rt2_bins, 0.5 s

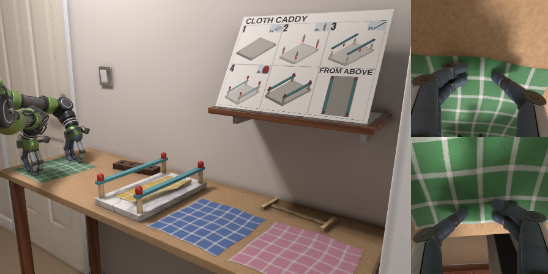R 392 135 18, 0 0 -100, -1 -100 0, 37, tips 0 -27 146, 12 26 147, -12 27 147. L 590 128 17, 0 0 -100, -1 -100 0, 37, tips 0 27 145, 12 -26 146, -12 -27 147. Base. Camera -299 -1231 501, 79 57 -24, 59 -81 1

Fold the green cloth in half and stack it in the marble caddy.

0 128 128 128 128 128 128 206 128 135 128 128 122 128 128 127 128 128 128 128 128 128 128 225 128 122 128 128 132 128 128 133 128 128 128 128
